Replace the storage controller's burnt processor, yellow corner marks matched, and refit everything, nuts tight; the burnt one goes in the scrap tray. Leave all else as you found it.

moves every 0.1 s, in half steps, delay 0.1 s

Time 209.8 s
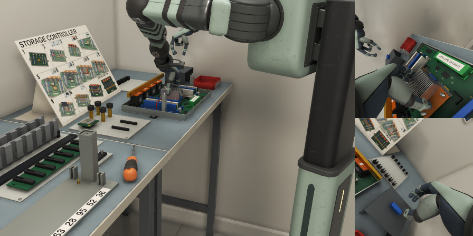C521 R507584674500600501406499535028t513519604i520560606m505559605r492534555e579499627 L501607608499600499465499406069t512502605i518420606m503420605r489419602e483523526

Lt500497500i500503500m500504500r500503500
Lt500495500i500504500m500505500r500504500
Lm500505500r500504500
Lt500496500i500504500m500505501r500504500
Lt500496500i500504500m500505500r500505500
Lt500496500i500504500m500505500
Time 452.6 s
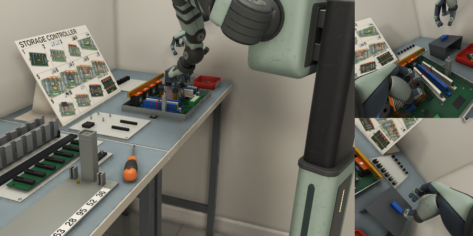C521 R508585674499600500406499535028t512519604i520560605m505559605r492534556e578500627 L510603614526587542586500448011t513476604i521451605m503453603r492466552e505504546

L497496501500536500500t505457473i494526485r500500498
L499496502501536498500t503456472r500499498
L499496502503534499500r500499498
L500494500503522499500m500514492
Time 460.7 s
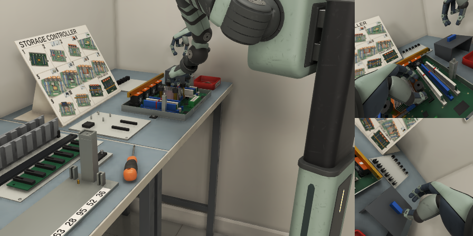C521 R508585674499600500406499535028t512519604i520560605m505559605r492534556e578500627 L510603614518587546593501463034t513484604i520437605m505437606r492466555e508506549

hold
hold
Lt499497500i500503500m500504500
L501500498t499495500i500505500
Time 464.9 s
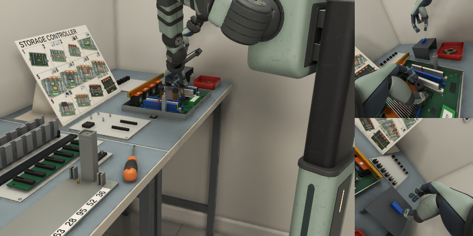C521 R508585674499600500406499535028t512519604i520560605m505559605r492534556e578500627 L510603614539587530560500420036t513485604i520437605m505437605r492466555e499504541

L502500494500482500500
L502500494498466499500t499499500
L502500494498452499500
L503502493500448500500
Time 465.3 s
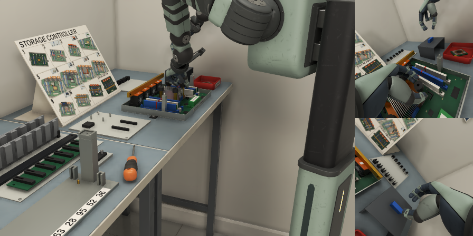C521 R508585674499600500406499535028t512519604i520560605m505559605r492534556e578500627 L510603614533587537575500433034t513484604i520437606m506438605r492466555e501503543

L501502492500450500500
L502498494500460500500
L501498496499474502500
L501498496499486502500
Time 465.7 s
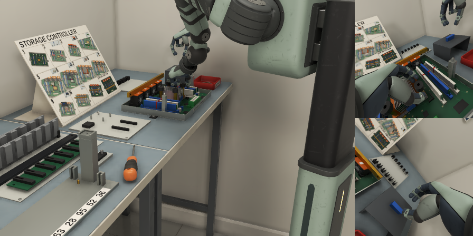C521 R507585674499600500406499535028t512519604i520560605m505559605r492534556e578500627 L510603614519587546592500461034t512484604i520437606m505437605r492466555e507505548

hold
hold
hold
L501498498503500499500t500497500i500505500m500503500
L501498498t500496500i500506500m500505500
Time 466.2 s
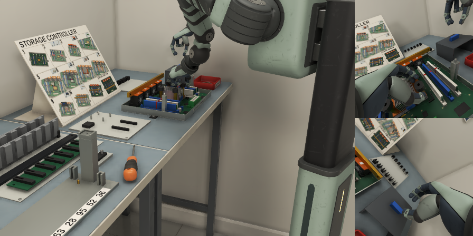C521 R508585674499600500406499535028t512519604i520560605m505559605r492534556e578500627 L510603614517587546594501465034t512484604i520437606m505437605r492466555e509506549

Lt500496500i500506500
Lt500496500i500506500m500505500
Lt500496500i500506500m500505500
Li500506499m500505500
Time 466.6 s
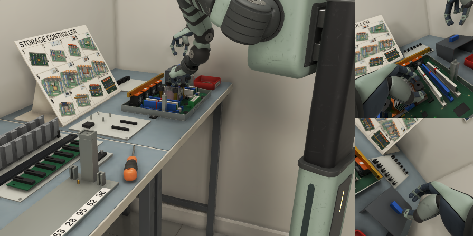C521 R508585674499600500406499535028t512519604i520560605m505559605r492534556e578500627 L510603614517587547594501465025t513480604i520444606m505442605r492466555e509506549

Lt500501500i500507499m500505500
Li500506500m500505500
Li499500500m500505500
Li499499500m500505500
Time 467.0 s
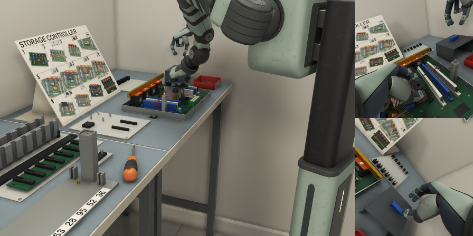C521 R508585674499600500406499535028t512519604i520560605m505559605r492534556e578500627 L510603614517587547594501465019t512480604i521450606m505448605r492466555e509506549

Lm500505500
Lt502481495i498512496m499508496r500500499
Lt504464485i497521491m499516490r500500498
L503500499500504500500t507454472i495527486m498522484
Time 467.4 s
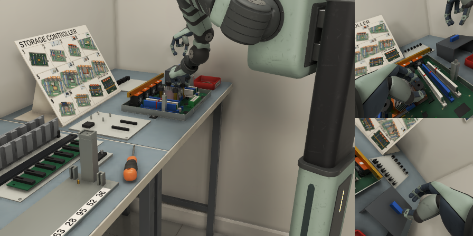C521 R508585674499600500406499535028t512519604i520560605m505559605r492534556e578500627 L510603614517587547594501465016t513480604i520450605m505451606r492466555e509506549

L501500498500516500500t505461479i497523488m500516489r500500498
L498498499500528500500t504465483i498522490m501513493r500500498
L497498501500536500500t503466484m500512494r500500498
L497496501501538498500t501467485i496521491m500511495r500500498
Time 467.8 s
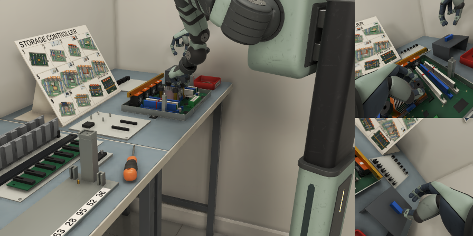C521 R508585674499600500406499535028t512519604i520560605m505559605r492534556e578500627 L510603614522587544589501454011t514477604i520451605m504455603r492466553e506505547

L497496501503536499500t501463480i494522489m501512494r500500498
L497496501502536501500t501459476i494524487m501513492r500500498
L497496501500538500500t502456472i494527485m502514492r500500498
L497494501500536500500r500499498
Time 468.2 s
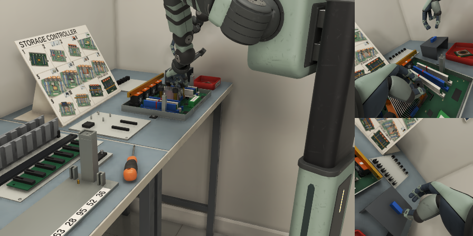C521 R508585674499600500406499535028t512519604i520560605m505559605r492534556e578500627 L510603614533587536573500432010t517477604i520452606m502457602r492466550e502503543

L500494500503522499500m500512494
L503492499503508499500t497456472m500510495
hold
Lt496455471r500499499
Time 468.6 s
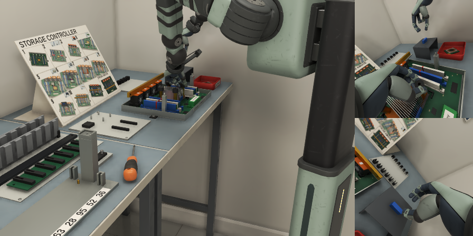C521 R507585674499600500406499535028t512519604i520560605m505559605r492534556e578499627 L509604614539587531561501421010t520477604i521452606m504458602r492465548e499504541

Lt498462481i495521490m501508497
Lt498487496i498508497m501503499
Lt501500500i500501500m500500499r500501501
Lt503501500i500501500m498500499r500501501
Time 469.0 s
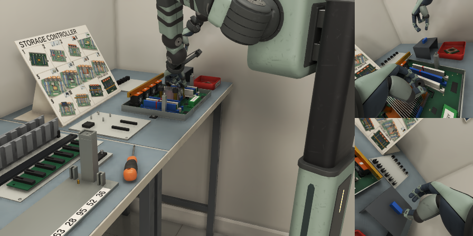C521 R507585674499600500406499535028t512519604i520560605m505559605r492534556e578499627 L509604614538587530561501421010t517477604i521450606m506458603r492464547e499504541

Lt503501500i500500499m499499499
Lt502500499
Lt502502499i500498499m500496500
Lt499504500i500493499m500489501r500500502
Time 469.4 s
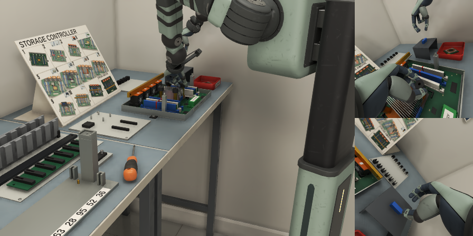C521 R507585674499600500406499535028t512519604i520560605m505559605r492534556e578499627 L510603614539587530561500420014t519480604i521449606m504457602r492465548e499504541

Lt496506500i500489499m500481502r500501504
Lt494504500i499490499m501478502r500501505
Lt495501500i499495500m502488501r500501505
Lm502497501
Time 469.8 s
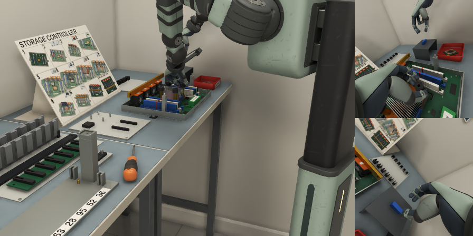C521 R508585674499600500406499535028t512519604i520560605m505559605r492534556e578499627 L510603615539587531561501420032t516485604i521439605m504441604r492466552e499504541

R500500496 L500498496t498498501m501502501r500500502
R500512496 L500486496
R501526496 L500468496
R501532496 L492448486497496503500
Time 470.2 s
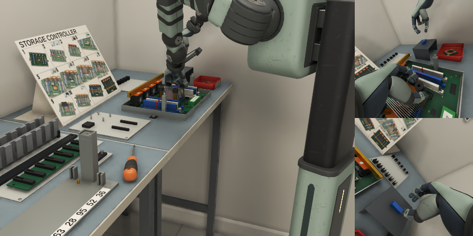C521 R507586674499600500406499535028t512519604i520560605m505559605r492534556e578500627 L510602615539587531561501420033t513483605i520438605m505438605r492467555e499503541

R501528498 L479436475493492506500
R501516496 L460450453489484511500
L444476432486478516500
R501498496 L434488424483474517500
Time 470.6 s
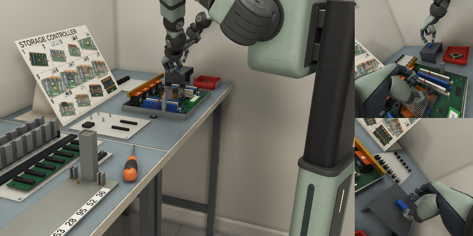C521 R507592674499600500406499535028t512519604i520560605m505559605r492534556e576505628 L505591609533590529566500425032t513483605i520438605m505438605r492466555e502491536

L432492425483474517500
L432494425481474516500
L432494425479474516500
L434494426480474514500
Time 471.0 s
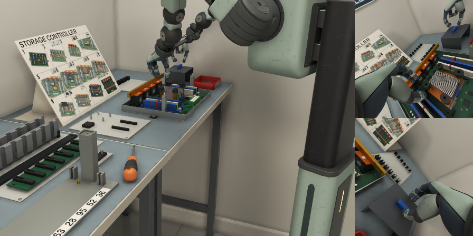C521 R507592674499600500406499535028t512519604i520560605m505559605r492534556e576505628 L490589593516596522579500439032t513483605i520438605m505438605r492466555e504483531

L434494426478474513500
R501498496 L437494429479474511500
L444494438481478510500
L458496452485484507500
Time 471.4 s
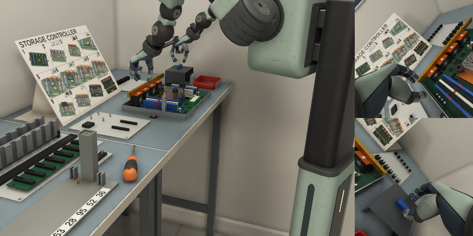C521 R507592674499600500406499535028t512519604i520560605m505559605r492534556e576505628 L475588577504600508590500456032t513483605i520438605m505438605r492466555e507479529

L473498469490488505500
L487498484
hold
hold
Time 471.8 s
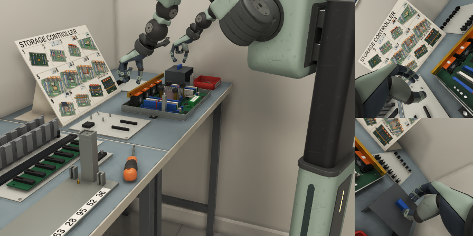C521 R507592674499600500406499535028t512519604i520560605m505559605r492534556e576505628 L468587569500600500594500465032t513483605i520438605m505438605r492466555e507479529

hold
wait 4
R500510496
R500524496
R499530497500498500500
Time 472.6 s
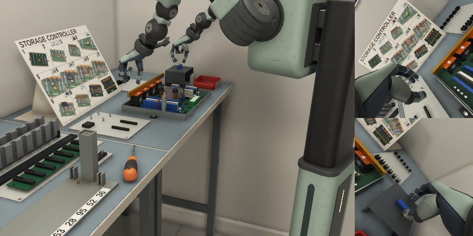C521 R507593674499600500406499535028t512519604i520560605m505559605r492534556e576505628 L468587569500600500594500465032t513483605i520438605m505438605r492466555e507479529

R501528498
R501516498
R501502496
R501496496500500500500
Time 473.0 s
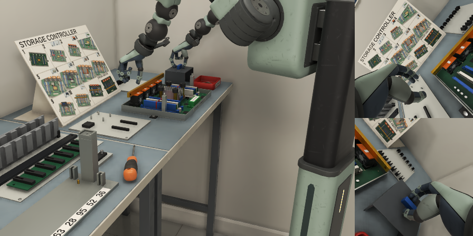C521 R507599674499600500406499534028t512519604i520560605m505559605r492534556e575510629 L468587569500600500594500465032t513483605i520438605m505438605r492466555e507479529

hold
Rt500501500i500499500m500499500
Rt500505500i500496500m500495500
hold
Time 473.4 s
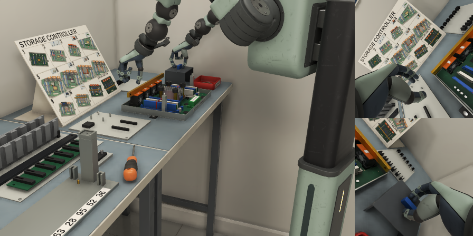C521 R507599674499600500406499534027t512519604i520559605m505559605r492534556e575510629 L468587569500600500594500465032t513483605i520438605m505438605r492466555e507479529

Ri500496500m500495500
Rt500504500i500495500m500495500
Rm500495500
Rt500503500i500495500m500495500
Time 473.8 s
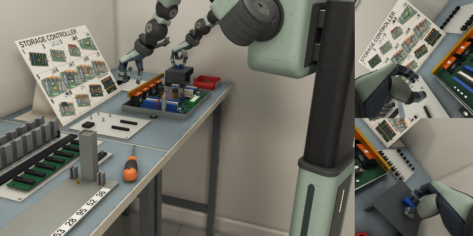C521 R507599674499600500406499534016t513524604i520554605m505553605r492534556e575510629 L468587569500600500594500465032t513483605i520438605m505438605r492466555e507479529

Rt500504500i500495500m500495500
Rt500504500i500495500m500495500
Rt500499500i500495500m500499500
Rt500501500i500498500m500499500
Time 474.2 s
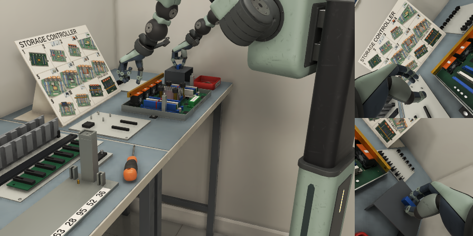C521 R507599674499600500406499534010t513526605i520549606m505548606r492534556e575510629 L468587569500600500594500465032t513483605i520438605m505438605r492466555e507479529

Rt501508498i499497499m500496498r500500499
Rt501516495i499496498m500493497r500500497
Rt502519493i498493497m499492496
R501496496m499492496
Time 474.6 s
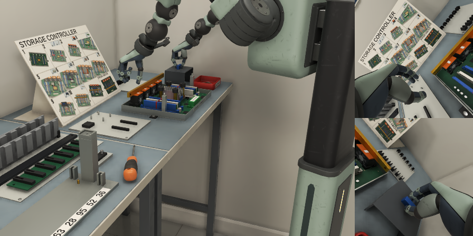C521 R507599674499600500406499534008t513528604i520548605m506548606r492534554e575510629 L468587569500600500594500465032t513483605i520438605m505438605r492466555e507479529

R501484496i499492497m499491496r500500498
R501466496i499491497r500500498
R501442496r500500498
R503422497
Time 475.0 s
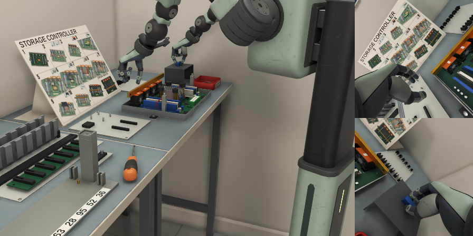C521 R507594674499600500406499534007t513528604i520548605m505548606r492534552e576507629 L468587569500600500594500465032t513483605i520438605m505438605r492466555e507479529

R503410493r500500498
R501410481
R495428451
R492456420t501517494m500491495r500501498
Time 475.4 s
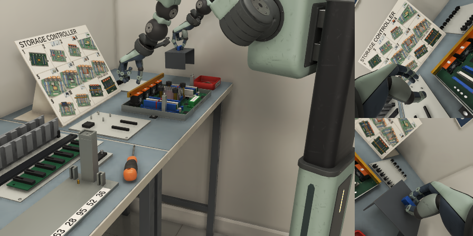C521 R507576671499600500406499534007t513528604i520548606m505548606r492534550e579495625 L468587569500600500594500465032t513483605i520438605m505438605r492466555e507479529

R488478400
R489492393
R491500394
R490500396498500499500m499491496r500501499
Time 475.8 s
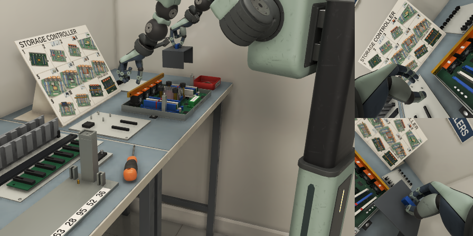C521 R505573650500600501406499534007t513528604i520548606m506547605r492535548e578482615 L468587569500600500594500465032t513483605i520438605m505438605r492466555e507479529

R489500393
R491500394
R492500397
R492500397
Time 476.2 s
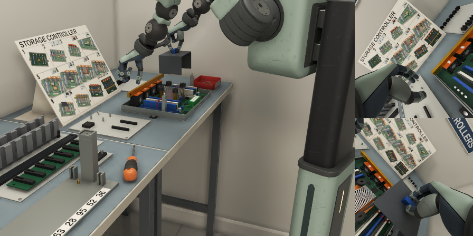C521 R503573627500600500406500534007t513528604i520548606m506547606r492535547e574475603 L468587569500600500594500465032t513483605i520438605m505438605r492466555e507479529

R491508403
R492518418
R496526449
R500528477
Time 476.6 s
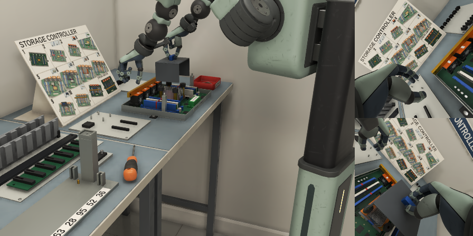C521 R502576608500600500406500534007t513528604i520548606m506547606r492535547e570473592 L468587569500600501594500465032t513483605i520438605m505438605r492466555e507479529

R501518492
hold
hold
hold
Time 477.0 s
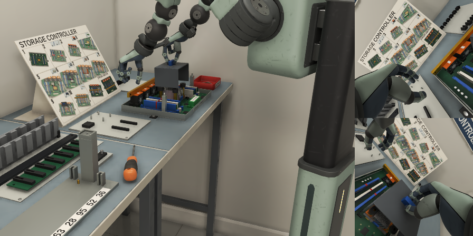C521 R501580607500600500406500534007t513528604i520548606m506547606r492535547e567475590 L468587569500600500594500465032t513483605i520438605m505438605r492466555e507479529

hold
hold
R503500503
hold
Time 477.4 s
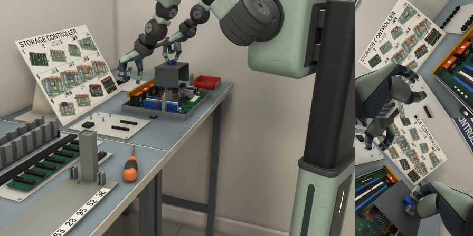C521 R501580607500600500406500534007t513528604i520548606m506547606r492535547e568475591 L468587569500600501594500465032t513483605i520438605m505438605r492466555e507479529

hold
hold
R505500498502500505500
R505504498505500508500
